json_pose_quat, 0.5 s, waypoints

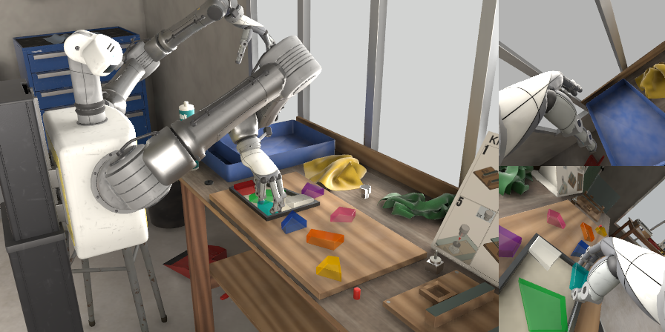R 459 -76 47, -2 -4 -100, 9 -100 4, 49, tips 13 18 134, 26 83 136, 6 82 135, -11 46 60. L 663 381 332, 0 0 -100, -100 0 0, 104, tips 9 10 133, 25 -112 135, 6 -113 135, -11 -113 131. Camera -117 -1180 688, 39 83 -39, 90 -44 -4
{"right": {"position": [0.459, -0.076, 0.047], "rotation": [0.019, 0.999, 0.044, -0.008], "gripper": 0.049, "thumb": [0.013, 0.018, 0.134], "index": [0.026, 0.083, 0.136], "middle": [0.006, 0.082, 0.135], "ring": [-0.011, 0.046, 0.060]}, "left": {"position": [0.663, 0.381, 0.332], "rotation": [0.001, 0.707, -0.707, -0.001], "gripper": 0.104, "thumb": [0.009, 0.010, 0.133], "index": [0.025, -0.112, 0.135], "middle": [0.006, -0.113, 0.135], "ring": [-0.011, -0.113, 0.131]}}

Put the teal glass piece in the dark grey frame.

{"right": {"position": [0.459, -0.076, 0.043], "rotation": [0.019, 0.999, 0.037, -0.008], "gripper": 0.034, "thumb": [0.013, 0.028, 0.133], "index": [0.026, 0.078, 0.135], "middle": [0.006, 0.077, 0.134], "ring": [-0.011, 0.045, 0.061]}, "left": {"position": [0.663, 0.380, 0.332], "rotation": [0.000, 0.707, -0.707, -0.001]}}
